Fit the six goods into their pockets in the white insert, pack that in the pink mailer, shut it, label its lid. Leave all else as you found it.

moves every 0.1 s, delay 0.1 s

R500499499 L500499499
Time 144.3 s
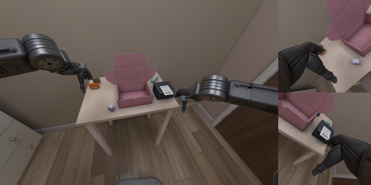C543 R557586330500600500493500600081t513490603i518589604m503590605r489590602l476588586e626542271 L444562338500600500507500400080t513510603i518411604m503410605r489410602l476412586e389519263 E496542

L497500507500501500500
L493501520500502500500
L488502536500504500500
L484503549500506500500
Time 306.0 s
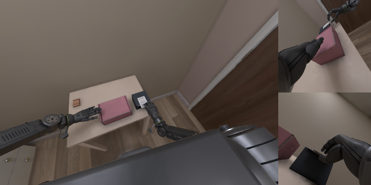C554 R516649332447534578487406532014t513527605i518553605m503553605r489554602l477556592e594611263 L425647306516598512424520438025t546413562i522380581m503371586r486380584l466395570e378562235 E485554

hold
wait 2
Rt500505500i500495500m500495500r500495500l500495500
hold
Rt500505500i500495500m500494500r500495500l500494500
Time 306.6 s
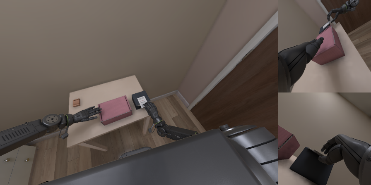C554 R516649332447534578487406532009t513528604i518550605m503550606r489551602l476553592e594611263 L425647306516598512424520438025t546413562i522380581m503371586r486380584l466395570e378562235 E485554

Rt500505500i500494500m500494500r500495500l500494500
Rt500504500i500495500m500494500r500495500l500494500
Rt500504500i500494500m500495500r500495500l501494500
Rt500505500m500499500r500496500
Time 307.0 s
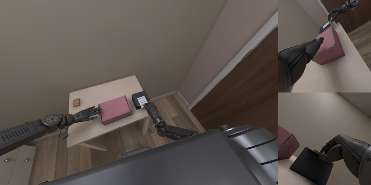C554 R516649332447534578487406532000t513532605i518545606m503545606r489546602l476546592e594611263 L425647306516598512424520438025t546413562i522380581m503371586r485379584l466395570e378562235 E485554

Rt500504499i500498499m500498499r500493500l500494500
Rt501509496i499496498m501497498r500497499
Rt501513494i499495497m501495497r501496498
Rr501495498
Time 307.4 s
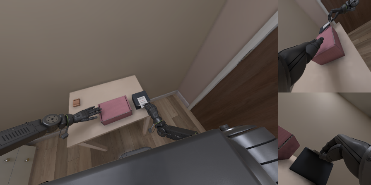C554 R516649332447534578487406532000t513533605i518543605m503544606r488543603l476540592e594611263 L425647306516598512424520438025t546413562i522380581m503371586r485379583l466395570e378562235 E485554

R501500500i500494498r501496499
R501499499t501512496
R503494496r501495498
R504486493500499501500i499495498
R505475490
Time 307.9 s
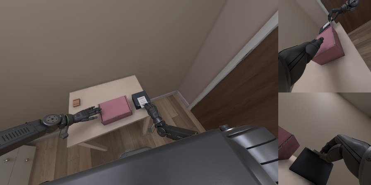C554 R516649332447534578487406532000t513533604i518542605m504544605r489543603l476540592e595611263 L425647306516598512424520438025t546413562i522380581m503371586r485379583l466395570e378562235 E485554

R504465487
R494460487500500501500e514491489
R481463487e503499488
R464474487
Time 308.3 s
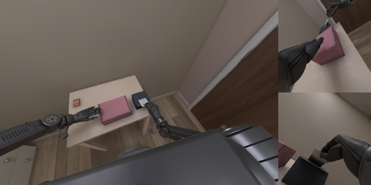C554 R516639329447534578487406532000t513535604i517543605m504544605r489538601l476540592e600607261 L425647306516598512424520438025t546413562i522380581m503371586r485379583l466395570e378562235 E485554

R450486487
R442494487
R438498488500499500500
R437499487
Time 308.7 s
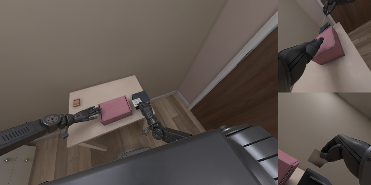C554 R502633324447534578488406532000t513535604i517543605m504544605r489538601l476540592e593613257 L425647306516598512424520438025t546413562i522380581m503371586r485379583l466395570e378562235 E485554

R437500487 Lr500498498
R438500487e446518495
R440500488500499500500e447515496 Lr500498498
R448500489e454510497
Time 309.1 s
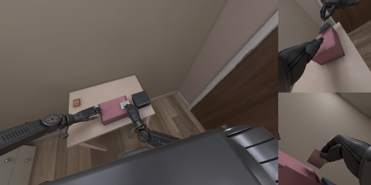C554 R479633320446533578488406532000t513535604i517543605m504544605r489538601l476540592e572621255 L425647306516598512424520438025t546413562i522380581m503371586r485377581l466395570e378562235 E485554

R460500491e464506499
R476500494500499500500e478503499
hold
hold
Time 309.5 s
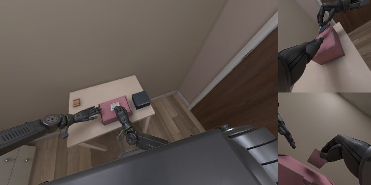C554 R466633318446533577487406532000t513535604i517543605m504544605r489538601l476540592e563623255 L426647306516598512424520438025t546413562i522380581m503371586r485377581l466395570e378562235 E485554

hold
hold
hold
R501506499502500501500
R501513498503500501500 L502499501
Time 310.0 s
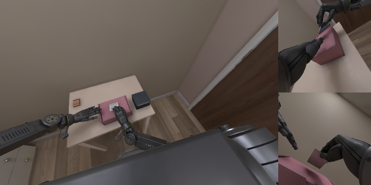C554 R465633318446533577487406532000t513535604i517543605m504544605r489538601l476540592e562623255 L426647306516598512424520438025t546413562i522380581m503371586r485377581l466395570e378562235 E485554

R501518499504500502500 L509499508
R500519501505500502500 L516500517
R500517503505500502500 L522501524
R499515504505500502500 L526501527
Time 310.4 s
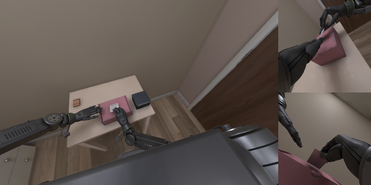C554 R465638318445529578489405528000t513535604i517543605m504544605r489538601l476540592e560623258 L428647308516598512424520438025t546413562i522380581m503371586r485377581l466395570e379562238 E485554

R499513505505500502500t502510496i500493497m500497499 L527502525501500500500
R499512504504500502500 L527505521
R500508502503500501500 L526508516
L524511511
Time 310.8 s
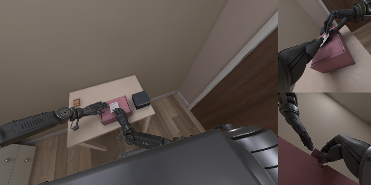C554 R464643319445523580491403522000t513535604i518543605m504544606r489538601l476540592e556623261 L436648316516598513424520438025t546413562i522380581m503371586r485377581l466395570e382564248 E485554

L518514507
L512517503
L506518501e507515505
L503517499
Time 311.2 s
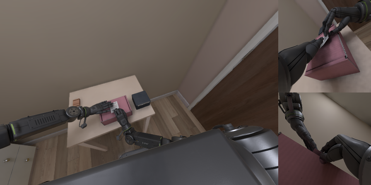C554 R464644319445522580491403521000t513535604i519543605m504544606r489538601l476540592e555623262 L442654320516598513424520438025t546413562i522380581m503371586r485377581l466395570e385569254 E485554

L501511499
Li500501501
Li500501501r500501501
R501499500 Li501501502m500503503
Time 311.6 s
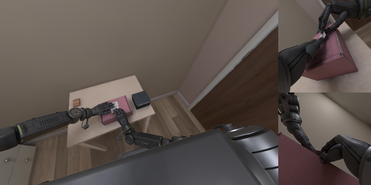C554 R464644320445522580491403521000t513535604i519543605m504543606r489538601l476540592e555623262 L443657320516598514424521438026t546413562i522378579m504369583r485377581l466395570e386572254 E485554

Li501500501m500503504
Li501501502r500501501
Lm500503504r499500500
Lr499501501
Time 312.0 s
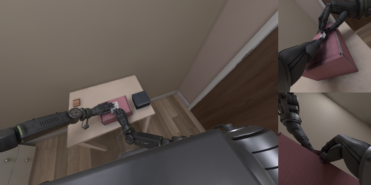C554 R464644320445522580491403521000t513535604i519543605m504543606r489538601l476540592e555623262 L443657320517598514425522438026t546413562i522378579m504369584r485378582l466395570e386572253 E485554

R501499500 Lm500504505r499501499
Lr500501500
Li501502502m500505505r500501499
Lr500502500
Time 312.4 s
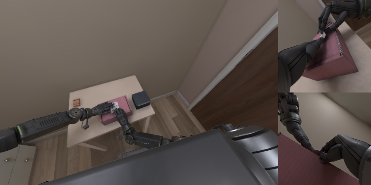C554 R464644320445522580491403521000t513535604i519543605m504543606r489538601l476540592e555623262 L443657320517597514425522438026t546413562i522378580m504370584r485378582l466395570e386572253 E485554

Lr499500498
Li501503503r499500497
Lr499499497
R501498500t501505499i499496499m500498499 Li501504504r500500501
